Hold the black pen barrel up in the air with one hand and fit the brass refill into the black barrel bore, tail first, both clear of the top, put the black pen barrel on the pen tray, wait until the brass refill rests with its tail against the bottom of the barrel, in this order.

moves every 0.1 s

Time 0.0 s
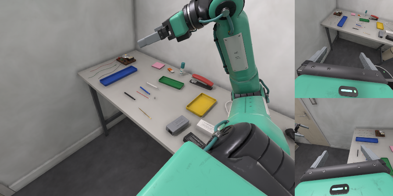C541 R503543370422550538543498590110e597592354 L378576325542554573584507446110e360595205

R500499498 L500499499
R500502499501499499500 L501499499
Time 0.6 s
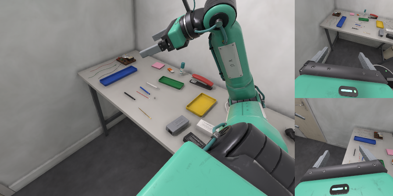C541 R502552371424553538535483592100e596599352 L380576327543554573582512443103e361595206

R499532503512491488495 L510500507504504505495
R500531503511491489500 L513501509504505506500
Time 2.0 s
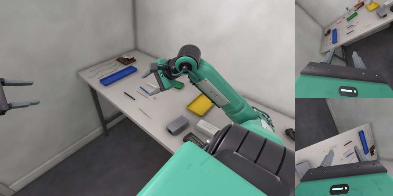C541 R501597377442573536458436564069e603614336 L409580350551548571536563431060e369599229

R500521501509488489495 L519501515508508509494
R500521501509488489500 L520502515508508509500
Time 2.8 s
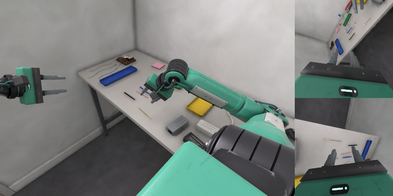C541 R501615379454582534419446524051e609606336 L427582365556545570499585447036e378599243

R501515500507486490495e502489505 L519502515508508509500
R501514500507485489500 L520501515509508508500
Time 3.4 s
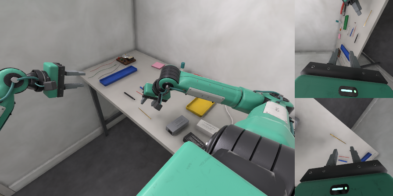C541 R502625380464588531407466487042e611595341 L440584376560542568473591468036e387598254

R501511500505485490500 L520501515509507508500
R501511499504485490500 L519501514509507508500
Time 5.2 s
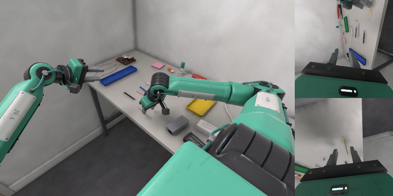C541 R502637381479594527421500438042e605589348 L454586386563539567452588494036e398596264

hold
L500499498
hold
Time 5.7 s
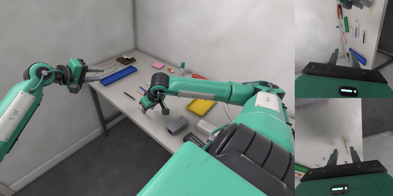C541 R502637380479594528421500438029e605589348 L454585386563539567452588494036e398596264

R500502496
R499503496500499501500
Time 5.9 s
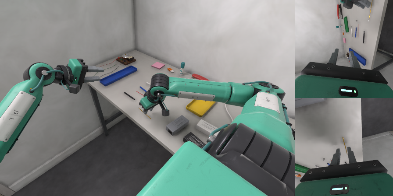C541 R502638380478594528421500438024e605589348 L454585386563539567452588494036e398596264

R499504496
R500504497500499500500
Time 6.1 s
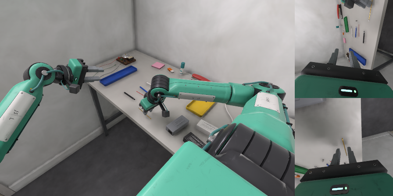C541 R502639379478594527422500438024e606589348 L454585386563539567452588494036e398596264

R500504497
R499504497500499500500
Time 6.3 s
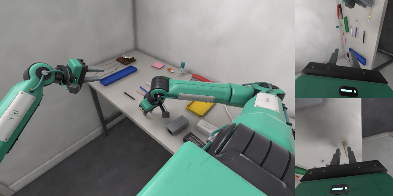C541 R502640379478594527422500437024e606590348 L454586386563539567452588494036e398596264

R499504497
R500503498501499500500
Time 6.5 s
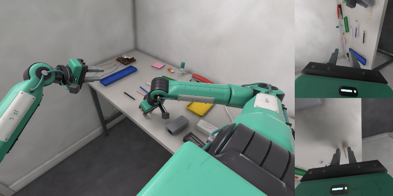C541 R502641379478594527423500437024e606590348 L454586386563539567452588494036e398596264

R501503499
R500504499500499500500
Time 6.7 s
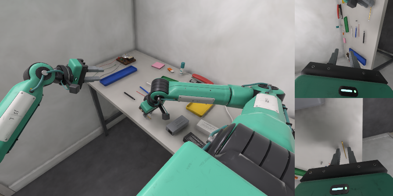C541 R502642379477593527423500436024e606590347 L454585386563539567452588494036e398596264

R500504499
R500504499
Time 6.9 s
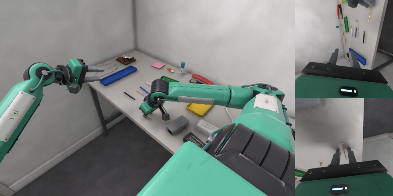C541 R502643379477594527423500436024e606591347 L454585386563539567452588494036e398596264

R500504499
R500504499
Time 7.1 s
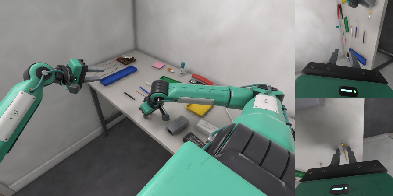C541 R502644379477593527424500436024e606591347 L454585386563539567452588494036e398596264

R500499499
hold
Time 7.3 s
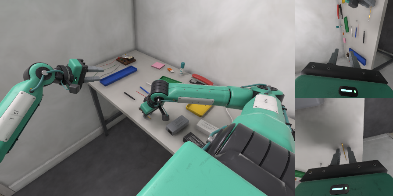C541 R502644379477593527424500436024e606591347 L454586386563539567452588494036e398596264

hold
hold
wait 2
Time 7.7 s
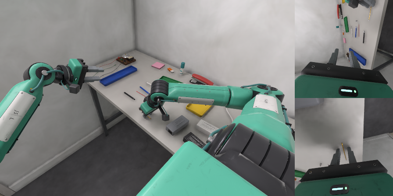C541 R502644379477594527423500436024e606591347 L454585386563539567452588494036e398596264

R500499499500500500476
hold
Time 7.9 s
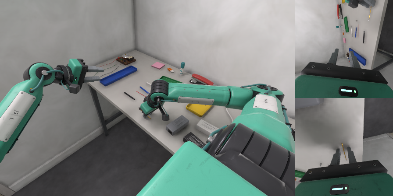C541 R502644379477594527423500436014e606591347 L454585386563539567452588494036e398596264

hold
hold
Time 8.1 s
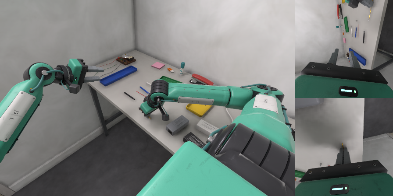C541 R502644379477594527423500436002e606591347 L454585386563539567452588494036e398596264

hold
hold
R500492499 L501499499
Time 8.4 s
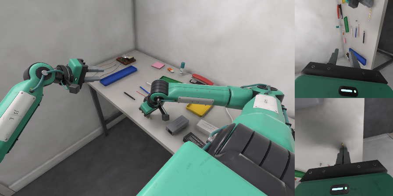C541 R502644379477594527423500436002e606591347 L454585386563539567452588494036e398596264

R499483499 L501500500
R496469501501497502500 L502501501
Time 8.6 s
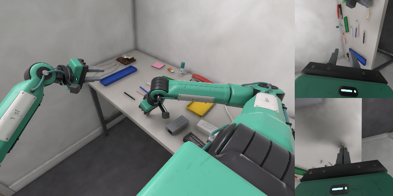C541 R501639379477593527424500435002e606590348 L454586387563539567452588494036e398596264

R491457504503495504500 L504501503
R485450508504492507500 L505501504
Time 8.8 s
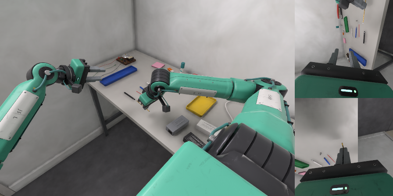C541 R499629380472592528427499432002e606586349 L455586388563539567452588494036e399596265

R480450510505489509500e495497505 L505502504
R475451512506488510500 L505503505
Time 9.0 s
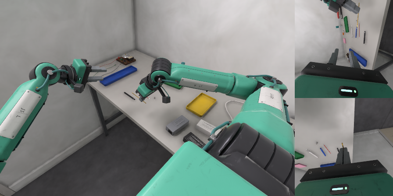C541 R494618383463588529434497425002e605584350 L456587389563539567452588494036e400596266

R472454514507488510500 L506503505
R468455516508488510500 L506502505
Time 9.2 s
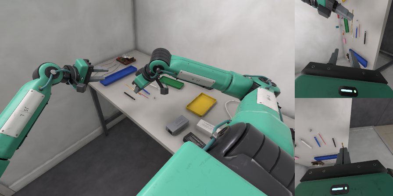C541 R487608387454583530441496419002e602586352 L457588391563539567452588494036e402596267

R466460515509488511500 L505502504
R467468512509488511500 L505502504
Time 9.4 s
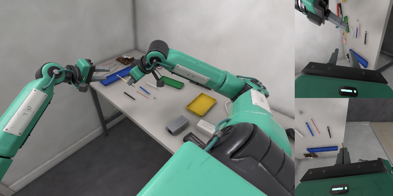C541 R482601390447579530447497415002e596590355 L458588392563539567452588494036e403596268

R471476509508490509500 L505502503
R477486506506494506500 L504501501
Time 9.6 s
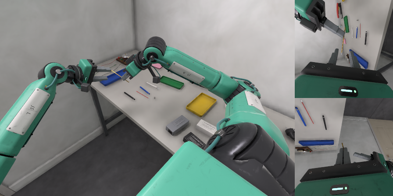C541 R474595393438572530455499410002e591594357 L460589393563539567452588494036e404595269

R483494502503497504500 L502500500501500500500
R491497500
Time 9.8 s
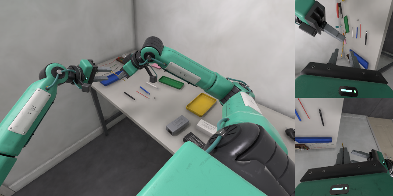C541 R471595393436570530457500410002e588596358 L460590393563539567452588494036e405596269

hold
R500499498501500500500
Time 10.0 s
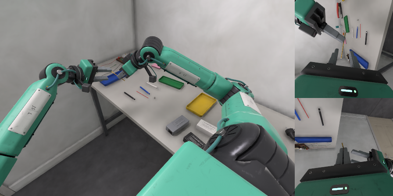C541 R471595393436570531457500410002e588596358 L460590393563539567452588495036e405596269

hold
hold
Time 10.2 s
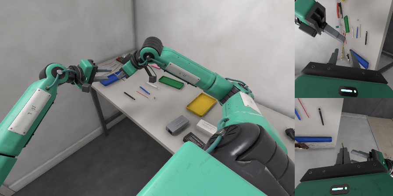C541 R471595393436570531457500410002e588596358 L460590393563539567452588495036e405596269

L501499500500500500497
L502499502
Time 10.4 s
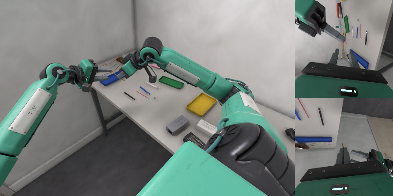C541 R471595393436570531457500410002e588596358 L460590394563539567452588494033e405596269

L505499504500500500493
L507500506500500500485
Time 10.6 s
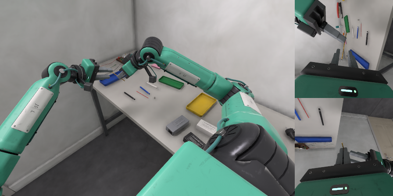C541 R471595393436570531457500410002e588596358 L462590395564539567452588494018e407595270

L508501507
L508502507
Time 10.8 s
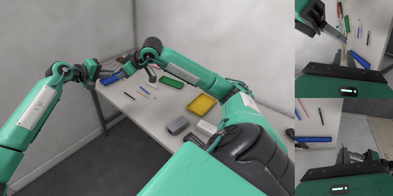C541 R471595393436570531457500410002e588596358 L463590397564539567452588494018e409594272

L506502505
L503501502
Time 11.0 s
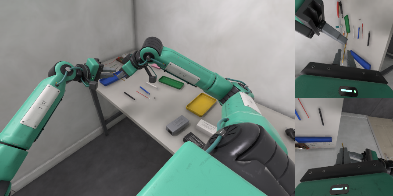C541 R471595393436570531457500410002e588596358 L464591398564539567452588494018e410594273

hold
L500499498500500501497
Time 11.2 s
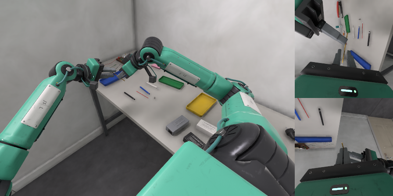C541 R471595393436570531457500410002e588596358 L465591399563539567452588494017e411594273

L500498498500500501482
hold
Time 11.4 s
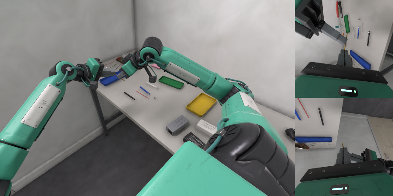C541 R471595393436570531457500410002e588596358 L465591399563540567452587494002e411593273

hold
hold
R500499498500500500531
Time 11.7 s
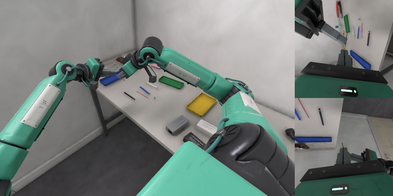C541 R471595393436570531457500410002e588596358 L465591399563540567451587494001e411593273

Re497506499
hold
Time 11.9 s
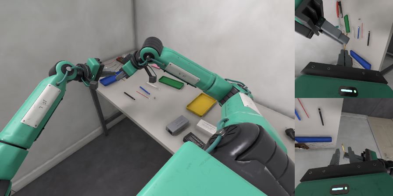C541 R471595393436570531457500410033e587597358 L465591399563539567452587494001e411593273

R500499499
R503497499 L499501499
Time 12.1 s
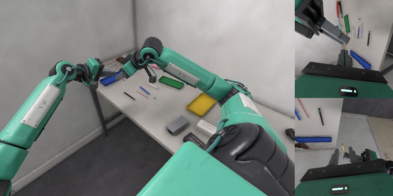C541 R471595393436570531457500410033e587597358 L464591399563539567452587494001e411593273

R507494497 L497503500
R511496502499502498500 L494504500501499500500
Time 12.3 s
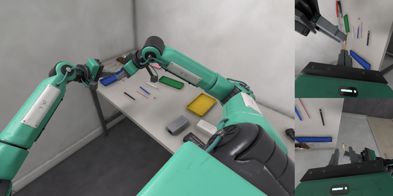C541 R473594393436571531457500410033e589596357 L464592399563539567452587494001e411594273

R513502513496505495500 L490505500503498501500
R510514523494508492500 L488504500505497502500
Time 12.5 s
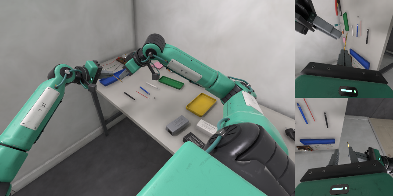C541 R475595397441575531452499412033e589595358 L461594400561538569451587496001e410595272

R504528530492510490500 L490499499507496503500
R500537533493510490500 L492494497508494504500
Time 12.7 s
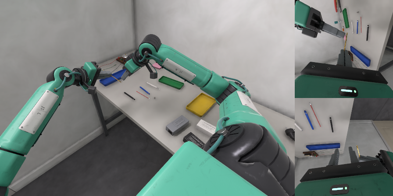C541 R476603405449581530445497416033e585596359 L459593399558536573449586499001e409596271

R498542530494510490500 L493491495508494504500
R498545525495510491500e474516504 L495487493508494504500
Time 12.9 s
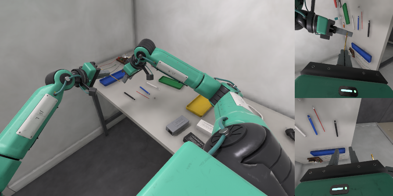C541 R476613411458586530439497421033e580598361 L458591398553533578446584502001e406598268

R498548521496509492500e476519501 L495485492508494505500
R499547515497507493500 L496483491508494505500
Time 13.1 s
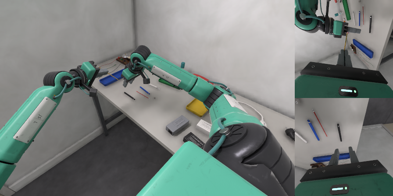C541 R475624416465589529434498425033e575602361 L456588397548530583443582504001e403598267

R499544510498505495500 L499482490507495504500
R500534505499503497500 L499484491505496503500
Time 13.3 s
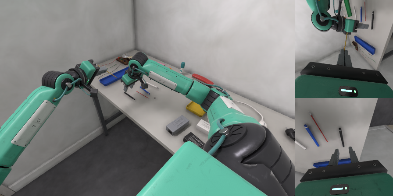C541 R475633418469591529432499427033e573605361 L456584395544527586440580506001e401598265

R500522501 L500488493503497502500
R500510499 L500493496
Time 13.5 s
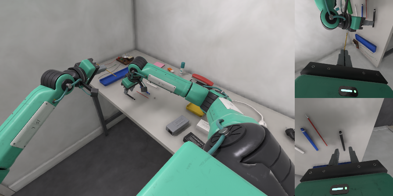C541 R475637418469591529432500427033e572607360 L456582394542526587439579506001e400598264

R500504499 L500497497501500500500
R500500499
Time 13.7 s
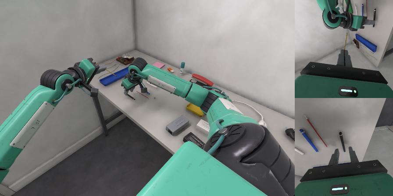C541 R475638418469591529431500427033e572607360 L456582394542525587439579506001e399598264

hold
hold
R500499499
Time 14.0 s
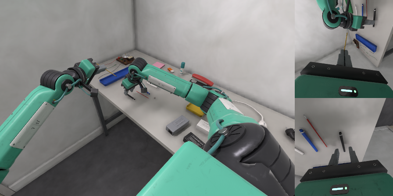C541 R475638418469591529432500427033e572607360 L456582394542525587439579506001e399598264

R499502499
R499503499501501500500
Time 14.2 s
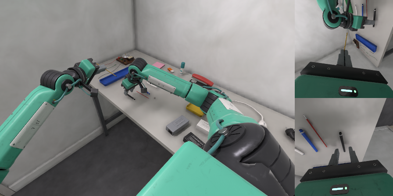C541 R475638418469591529431500427033e572607360 L456582394542525587439579506001e399598264

R499503500
R500504499 L500498498
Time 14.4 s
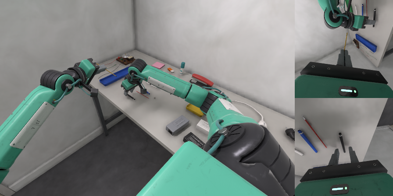C541 R474639419469590530431500428033e572608359 L456582394542525587439579506001e399598264

R500504499
R500503499500501500500
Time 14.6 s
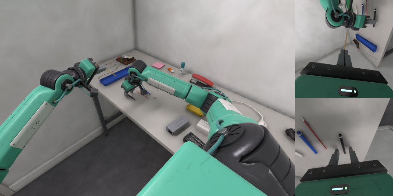C541 R475641419469590530431500428033e572608359 L456582394542525587439579506001e399598264

R500503499
R500504499
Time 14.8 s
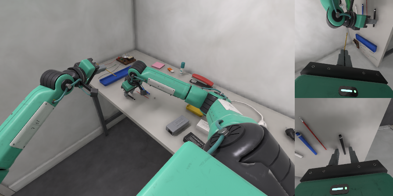C541 R475642419470591530430500428033e572608359 L456582394542525587439579506001e399598264

R500504499
R500503499e497505498
